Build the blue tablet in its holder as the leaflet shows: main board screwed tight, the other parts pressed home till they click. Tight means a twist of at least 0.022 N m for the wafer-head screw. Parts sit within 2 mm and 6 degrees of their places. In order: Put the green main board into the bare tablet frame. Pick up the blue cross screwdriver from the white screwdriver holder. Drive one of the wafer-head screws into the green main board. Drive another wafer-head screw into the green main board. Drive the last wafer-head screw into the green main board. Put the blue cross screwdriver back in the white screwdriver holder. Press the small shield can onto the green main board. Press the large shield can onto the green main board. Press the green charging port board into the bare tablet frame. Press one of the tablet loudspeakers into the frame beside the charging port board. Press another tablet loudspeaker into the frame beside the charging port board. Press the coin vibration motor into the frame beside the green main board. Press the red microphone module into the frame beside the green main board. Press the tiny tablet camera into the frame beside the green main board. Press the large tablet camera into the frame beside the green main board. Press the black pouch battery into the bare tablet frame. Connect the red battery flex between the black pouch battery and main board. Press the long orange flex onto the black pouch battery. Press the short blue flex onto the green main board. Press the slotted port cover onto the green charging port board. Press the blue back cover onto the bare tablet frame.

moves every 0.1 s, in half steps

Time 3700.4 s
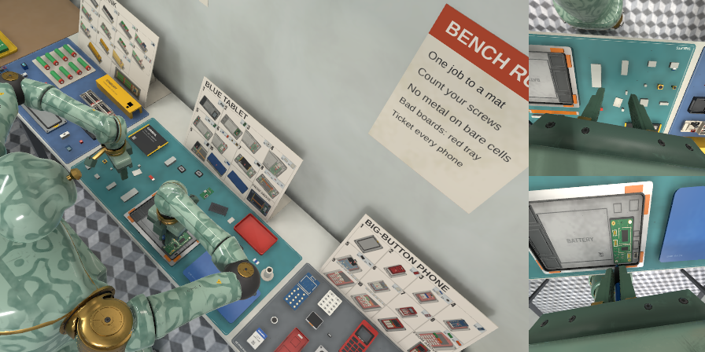C557 R471804376489599487580501441011e524744328 L431799431500600500441500580043e362738453

R501508498498532499500
R501506498
R501506498501504498500
R501506498501502498500
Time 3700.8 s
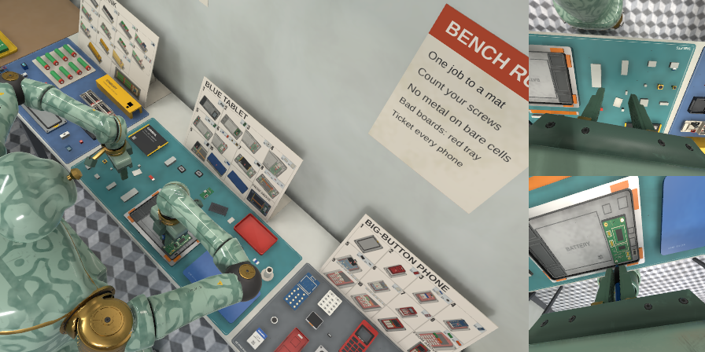C557 R471804376488599488571500430011e524743327 L431799431500600500441500580043e362738453

hold
hold
hold
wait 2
R501508498500508500500
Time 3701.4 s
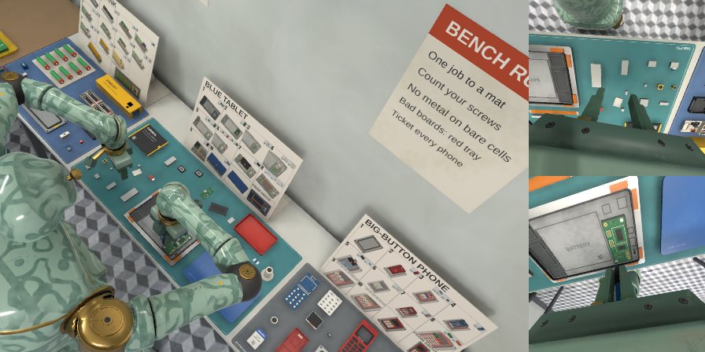C557 R471804376488599488571500429011e524743327 L431799431500600500441500580043e362738453

R502508496500524500500
R502508496500536500500
R502508496499540497500
R502506496499540497500
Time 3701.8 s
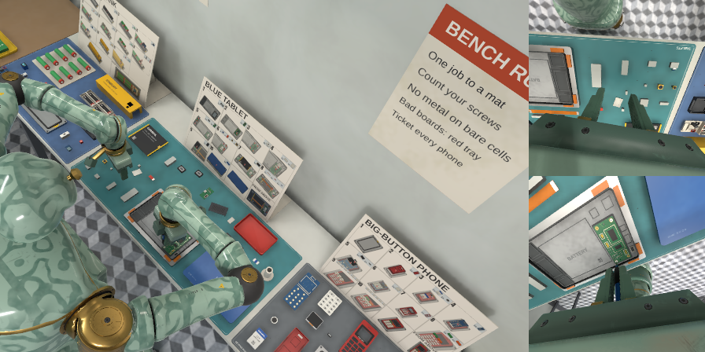C557 R471804376485599492551500414011e526742325 L431799431500600500441500580043e362738453

R502508496498540499500
R502508496500540500500
R502508496500540500500
R502508496498540499500
